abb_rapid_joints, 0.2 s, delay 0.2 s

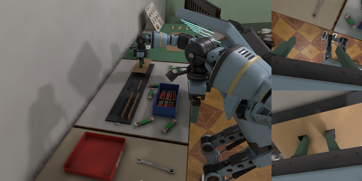R joints 119 49 -80 58 -96 94 12, 626 -474 61, -1 -1 -100, -8 -100 1, 43. L joints 44 121 26 120 137 -102 39, 314 357 330, 0 0 -100, 0 -100 0, 110. Torso joints 312. Base. Camera 392 938 781, 17 -82 -55, -98 -18 -4
T_ROB_R: MoveAbsJ [118.8,49.1,-80.4,57.5,-96.4,94.3,12.2], vmax, fine, tool0;
T_ROB_R: g_MoveTo 43.0;
T_ROB_L: MoveAbsJ [43.9,121.5,25.9,119.6,136.5,-102.1,39.4], vmax, fine, tool0;
T_ROB_L: g_MoveTo 110.0;
Set_torso [312.4];
Set_base [0.0,0.0,0.0];

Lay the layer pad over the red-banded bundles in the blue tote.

T_ROB_R: MoveAbsJ [122.0,53.4,-81.4,77.2,-92.8,98.0,27.8], vmax, fine, tool0;
T_ROB_R: g_MoveTo 33.5;
Set_base [0.0,0.2,0.0];
